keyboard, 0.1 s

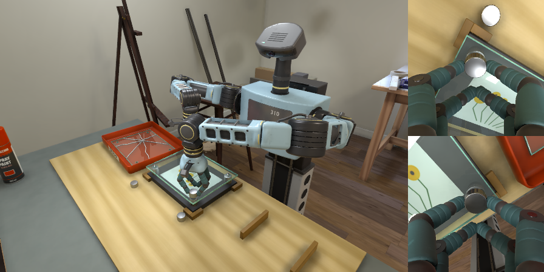R -63 529 909, 0 100 0, -7 0 100, 21, tips 19 -19 131, 19 19 131, -19 7 127, -19 -5 127. L -41 529 639, -1 100 0, -95 -1 31, 21, tips 18 18 131, 19 -20 131, -19 -5 127, -19 6 127. Base. Camera 613, -1 47 88, 100 2 0

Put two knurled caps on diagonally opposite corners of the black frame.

R> a1 s4 e13 x15 L> d3 s2 e12 x14
